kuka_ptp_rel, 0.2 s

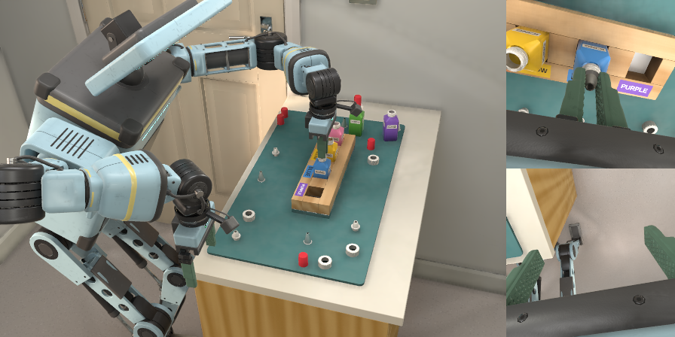R joints 7 126 24 129 115 -68 49, 385 -314 181, 0 0 -100, 0 -100 0, 110. L joints 116 36 -81 92 87 -98 52, 551 185 132, 0 0 -100, -7 -100 0, 13. Torso joints 381. Base. Camera 775 -1111 1074, -25 76 -60, 96 27 -6

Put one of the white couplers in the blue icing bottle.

L: GRIP(26.3)
